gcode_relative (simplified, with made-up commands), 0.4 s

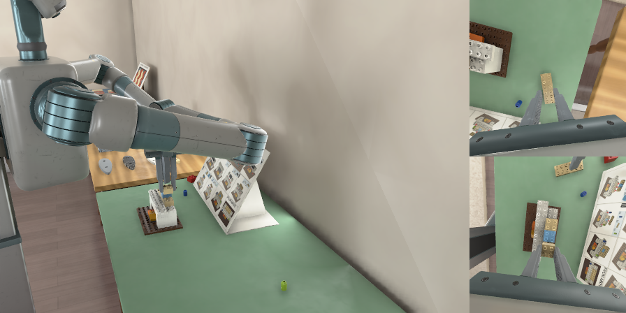R 400 36 130, 0 0 -100, 97 -25 0, 30. L 499 280 52, 0 0 -100, -14 99 -1, 29. Base. Camera -115 -1091 675, 54 77 -34, 82 -58 0

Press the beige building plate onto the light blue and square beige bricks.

T1 G91 G1 X-0.2 Y1.1 Z-21.3 A0.0 B0.0 C0.0 S20.5
